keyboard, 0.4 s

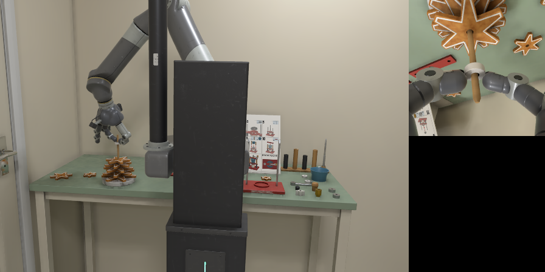R -360 314 1431, 13 91 40, -83 -12 54, 16, tips 0 -23 158, 30 98 175, 0 16 161, -30 100 174. Base. Camera 491, 0 19 98, 100 -2 0

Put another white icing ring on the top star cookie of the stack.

> a1 f53 x15 thumb 0 -3 2 index 0 5 -3 middle 0 2 1 ring 0 4 -3
